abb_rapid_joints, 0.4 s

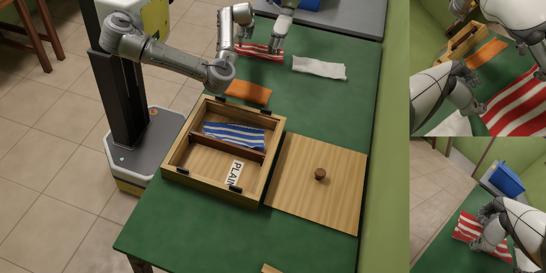R joints 73 5 -70 106 60 -66 22, 411 286 85, 0 -1 -100, 0 100 -1, 51, tips 13 17 135, 25 84 135, 6 85 136, -11 85 131. L joints 63 77 -64 109 119 -59 -53, 567 285 85, 0 0 -100, 0 100 0, 51, tips 13 -17 134, 25 -84 136, 6 -85 135, -11 -85 132. Torso joints 628. Base. Camera 751 -1080 1064, -23 59 -77, 93 37 1
T_ROB_R: MoveAbsJ [73.1,5.2,-69.9,105.6,59.5,-66.0,21.8], vmax, fine, tool0;
T_ROB_R: g_MoveTo 50.9;
T_ROB_R: Set_thumb [13.1,17.3,134.5];
T_ROB_R: Set_index [25.0,84.3,135.4];
T_ROB_R: Set_middle [6.4,84.6,135.5];
T_ROB_R: Set_ring [-11.3,85.0,131.3];
T_ROB_L: MoveAbsJ [63.1,76.8,-64.1,109.4,119.0,-59.1,-53.3], vmax, fine, tool0;
T_ROB_L: g_MoveTo 51.1;
T_ROB_L: Set_thumb [13.1,-17.1,134.0];
T_ROB_L: Set_index [25.3,-84.3,135.6];
T_ROB_L: Set_middle [6.4,-84.5,135.0];
T_ROB_L: Set_ring [-11.5,-85.1,131.7];
Set_torso [628.0];
Set_base [0.0,0.0,0.0];

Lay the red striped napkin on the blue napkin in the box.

T_ROB_R: MoveAbsJ [71.3,5.4,-71.2,105.6,57.4,-64.6,21.4], vmax, fine, tool0;
T_ROB_R: g_MoveTo 50.7;
T_ROB_R: Set_thumb [13.3,17.1,134.5];
T_ROB_R: Set_index [25.0,84.4,135.4];
T_ROB_R: Set_middle [6.3,84.5,135.5];
T_ROB_L: MoveAbsJ [62.0,76.4,-64.5,108.6,117.8,-58.9,-54.7], vmax, fine, tool0;
T_ROB_L: g_MoveTo 51.3;
T_ROB_L: Set_thumb [13.1,-17.2,134.0];
T_ROB_L: Set_index [25.3,-84.1,135.6];
T_ROB_L: Set_middle [6.4,-84.3,135.2];
T_ROB_L: Set_ring [-11.4,-84.8,131.7];
